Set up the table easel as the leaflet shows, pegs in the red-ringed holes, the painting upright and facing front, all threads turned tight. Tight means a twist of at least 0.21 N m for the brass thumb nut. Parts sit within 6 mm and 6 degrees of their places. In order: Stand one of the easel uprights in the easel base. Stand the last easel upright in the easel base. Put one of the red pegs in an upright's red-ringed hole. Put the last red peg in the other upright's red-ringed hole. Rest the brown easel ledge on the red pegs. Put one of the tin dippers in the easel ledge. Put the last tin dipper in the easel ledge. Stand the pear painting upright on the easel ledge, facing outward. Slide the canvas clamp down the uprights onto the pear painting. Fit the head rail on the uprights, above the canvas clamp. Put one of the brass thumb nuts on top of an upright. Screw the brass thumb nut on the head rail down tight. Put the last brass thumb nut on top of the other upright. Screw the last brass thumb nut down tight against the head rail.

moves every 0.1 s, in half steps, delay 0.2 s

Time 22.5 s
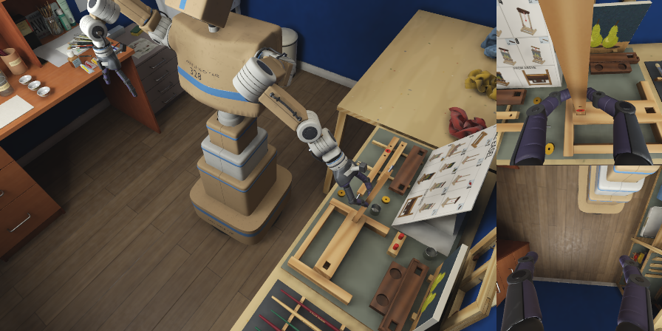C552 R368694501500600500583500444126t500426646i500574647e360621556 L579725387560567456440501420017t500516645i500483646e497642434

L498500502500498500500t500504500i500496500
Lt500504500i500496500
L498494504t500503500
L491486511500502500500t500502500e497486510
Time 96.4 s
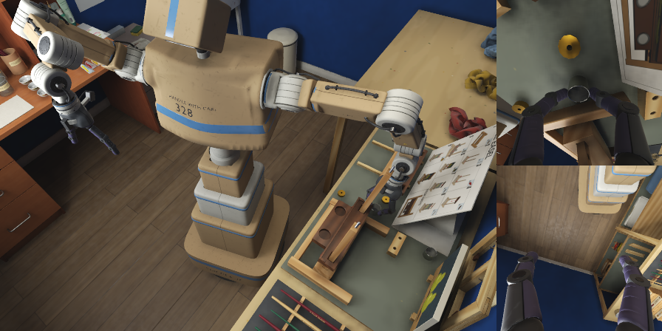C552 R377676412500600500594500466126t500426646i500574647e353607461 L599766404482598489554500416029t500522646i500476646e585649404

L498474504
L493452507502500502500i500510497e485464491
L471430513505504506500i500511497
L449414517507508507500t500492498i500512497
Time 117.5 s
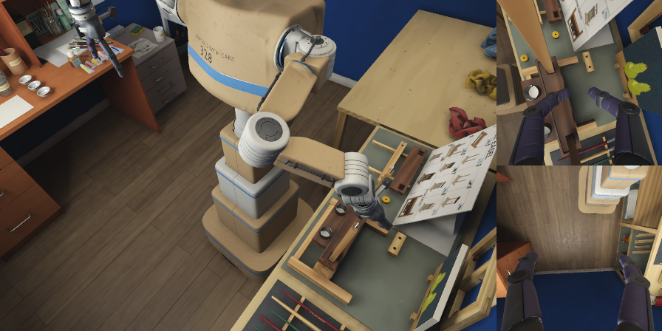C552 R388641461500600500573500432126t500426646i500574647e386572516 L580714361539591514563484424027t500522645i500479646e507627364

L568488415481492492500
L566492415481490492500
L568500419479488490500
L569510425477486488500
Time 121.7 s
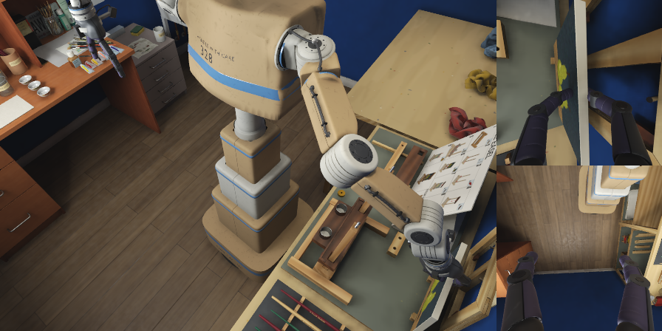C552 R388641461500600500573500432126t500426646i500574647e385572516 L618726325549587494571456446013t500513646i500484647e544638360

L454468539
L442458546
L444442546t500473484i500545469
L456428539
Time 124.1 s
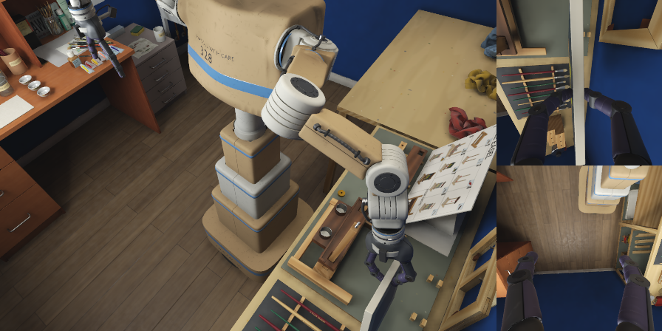C552 R388642461500600500573500432126t500426646i500574647e386572516 L563691312514594467581470449010t500511644i500485646e515602366

L395464514500496520500
L401464538508494515500
L408464563515492513500
L427466580519492508500
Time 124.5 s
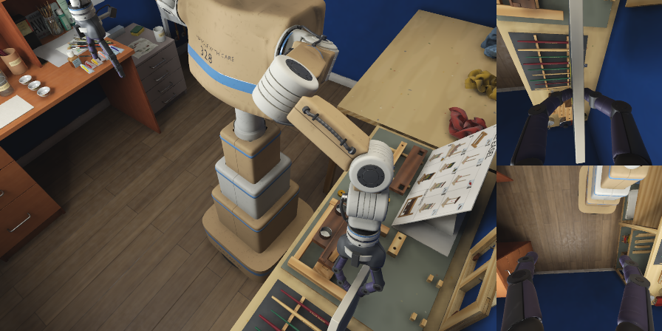C552 R388642461500600500573500432126t500426646i500574647e386572516 L542685310500593464585482451009t500511644i500485646e507594372

L457470597524494504500t500474485i500545467
L488474606528498497500
L525480608529502493500
L552484599529506489500e503484512
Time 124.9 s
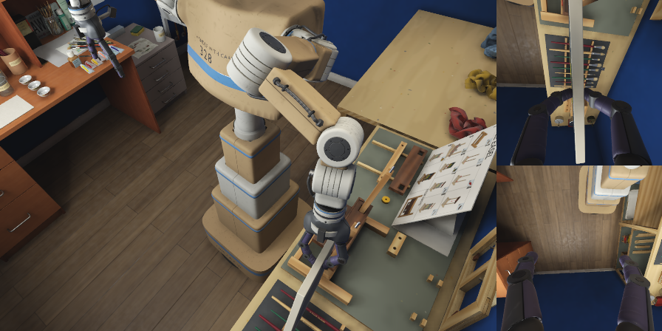C552 R388642461500600500573500432126t500426646i500574647e386572516 L529680324497597475588491454010t500511644i500485646e500589380

L570488594529508487500e508490503
L575490591527508487500e508498497
L578492595527510487500e503506492
L578492593527510485500e501510490
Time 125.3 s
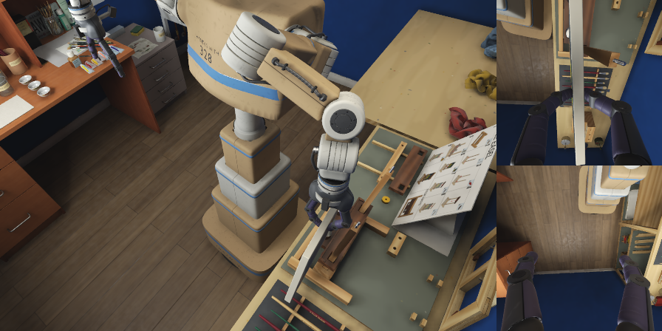C552 R388642461500600500573500432126t500426646i500574647e386572516 L539677346504600496586495449009t500511644i500485646e499585384

L575496589527510485500
L572504581525508485500
L561526550519506490500
L548546521
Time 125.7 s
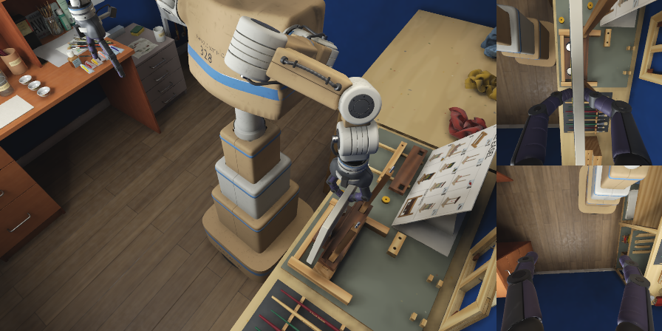C552 R388642461500600500573500432126t500426646i500574647e386572516 L554676365513598513582497442009t500511644i500485646e500588381

L534546501506502497500
L520532496502500498500
L508514499
hold
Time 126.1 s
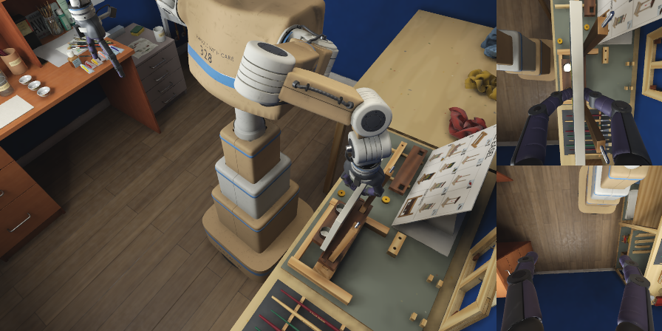C552 R388642461500600500573500432126t500426646i500574647e386572516 L563685368517597520580498440009t500511644i500485646e504595374

hold
Li500545466
hold
hold
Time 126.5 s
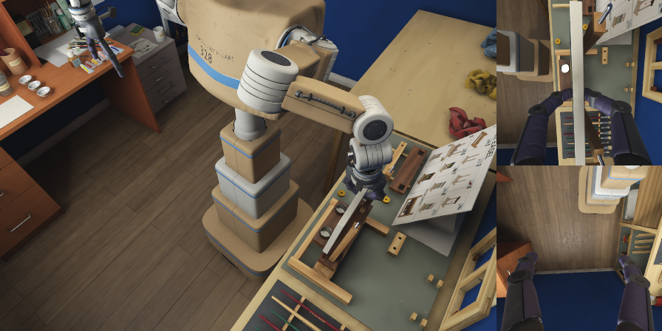C552 R388642461500600500573500432126t500426646i500574647e386572516 L563686368517597520580498441009t500511644i500485646e504596373

hold
L506506497
L511516493
L511522493
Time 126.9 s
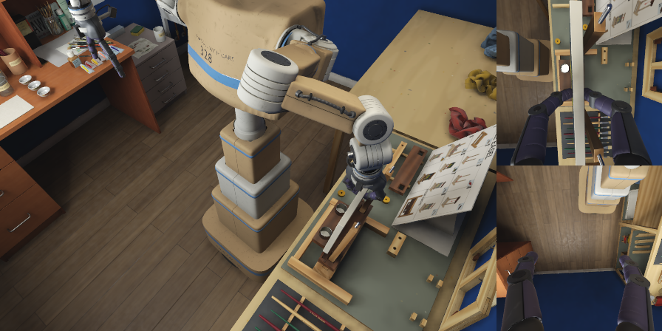C552 R388642461500600500573500432126t500426646i500574647e386572516 L563686368517597520580498441009t500511644i500485646e505596373

L510520495498502502500
L504518500
L500516502
L498516504
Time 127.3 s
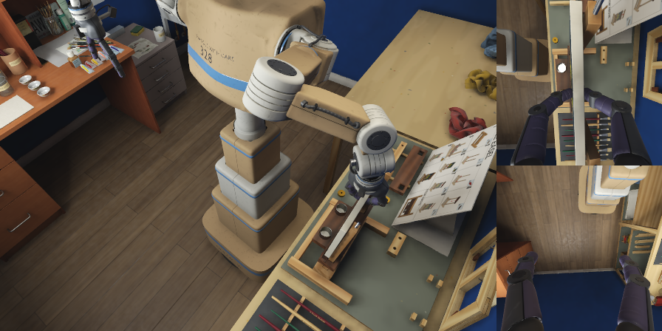C552 R388642461500600500573500432126t500426646i500574647e386572516 L565691366516597519580498440009t500511644i500485646e507599370

L498514504t500475486i500545465
L498508504
hold
hold
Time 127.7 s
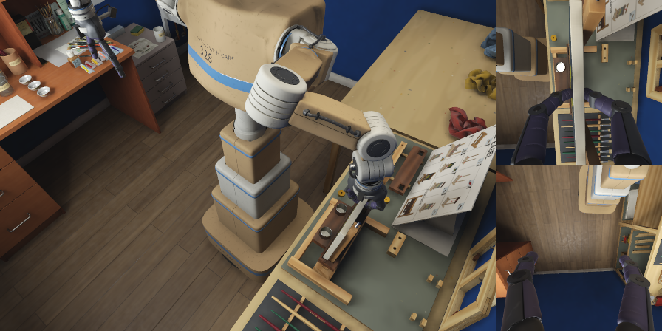C552 R388642461500600500573500432126t500426646i500574647e386572516 L565695366516597519580499440009t500511644i500485646e507602369

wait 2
Lt500487494i500526486
Lt500499500i500501500
Lt500502500i500498500
Lt500504500i500496500
Lt500504500i500497500
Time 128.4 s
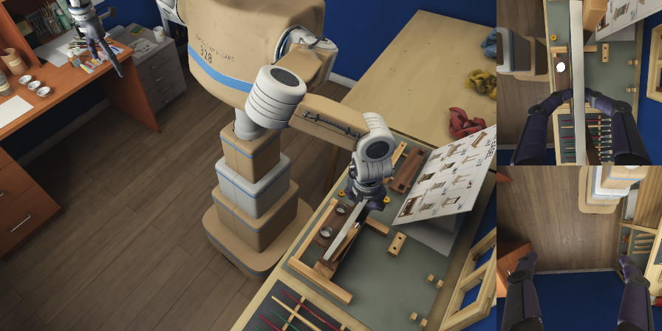C552 R388642461500600500573500432126t500426646i500574647e386572516 L565695366516597519580498440012t500512645i500484647e507602369

L500496504t500503500
L502482502t500504500
L504466500t500504501i500499500
L504452500t500504501i500499500
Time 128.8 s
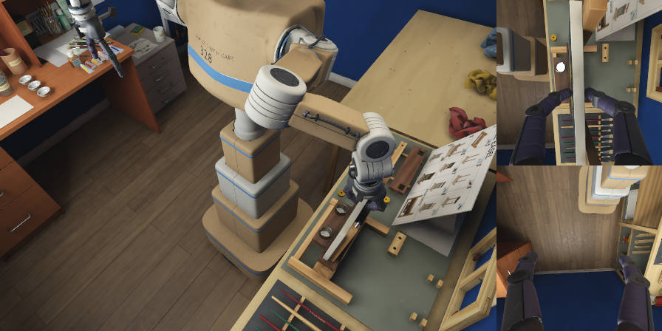C552 R388642461500600500573500432126t500426646i500574647e386572516 L565695366516597519580498440019t500516645i500481647e507602369

L504448500
L502454502
L502464502t500501500
L502480502
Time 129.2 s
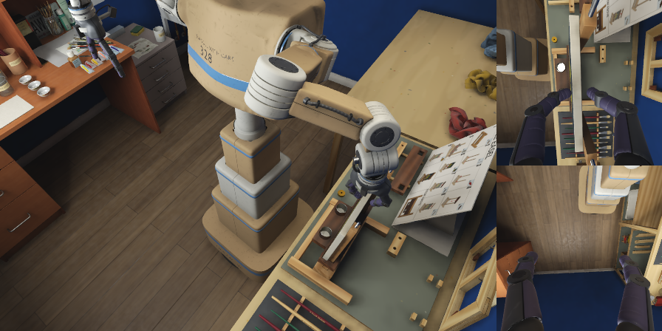C552 R388642461500600500573500432126t500426646i500574647e386572516 L566686366516597519580498440024t500521646i500480647e507595372

hold
hold
hold
hold
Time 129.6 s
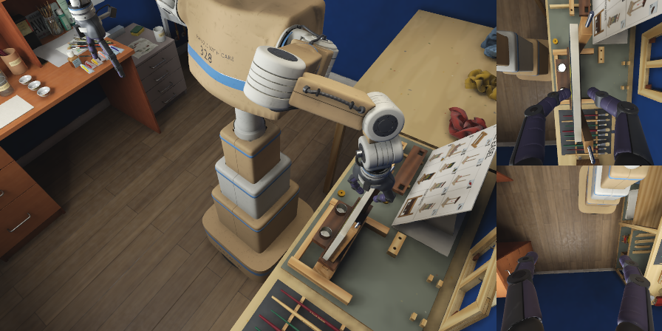C552 R388642461500600500573500432126t500426646i500574647e386572516 L566683365516597519580498440025t500521646i500479647e507594373

L516482515500498502500t500506500i500494500
L533466529501494506500t500518500i500482500e534470503
L555454547501492508500t500518500i500482500
L570452561501490510500
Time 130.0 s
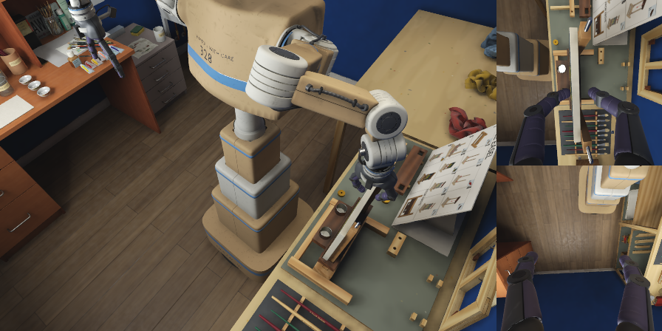C552 R388642461500600500573500432126t500426646i500574647e386572516 L568681367515597519581499441031t500524646i500477647e508593373

L580462574499490508500
L583480582499492506500
L581502584500494502500
L577522585502496498500
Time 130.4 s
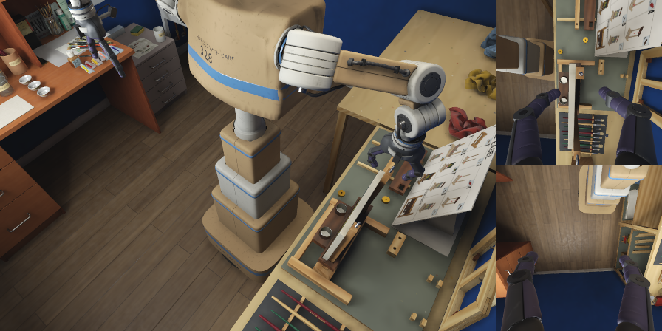C552 R388641461500600500573500432126t500426646i500574647e386572516 L584673381507598519585504447062t500540646i500461647e526585372

L570538581501500494500
L568548582499500492500
L566554582499500492500
L562558576499502492500
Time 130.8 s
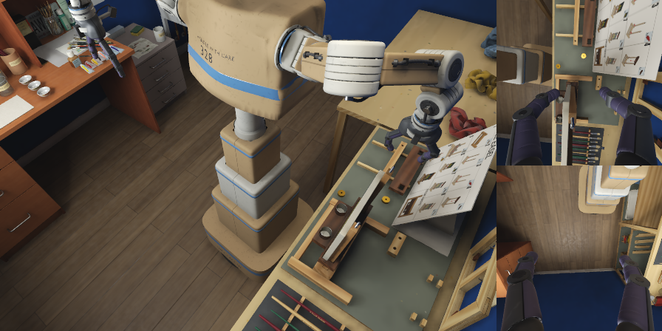C552 R388642461500600500573500432126t500426646i500574647e386572516 L599681398508598519585503448063t500540646i500461647e545591369

L562564574501502492500
L559570572503502492500
L555574567505502491500
L552578561505504489500
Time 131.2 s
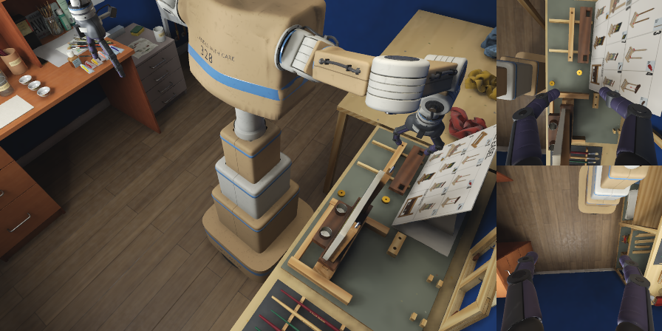C552 R388641461500600500573500432126t500426646i500574647e386572516 L612694413513597520585500447063t500540646i500461647e565601370

L548586556507504489500
L545590552509504491500
L541596548511504491500
L538600542511504491500
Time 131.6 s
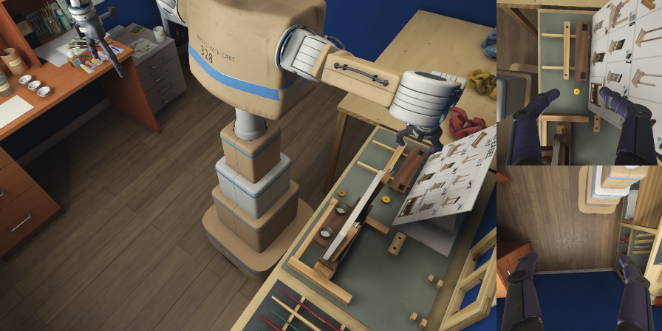C552 R388642461500600500573500432126t500426646i500574647e386572516 L622712425518595525584498445063t500540646i500461647e579614374

L536604537511506491500
L533602533513506491500
L531606533513504489500
L531602531513504489500
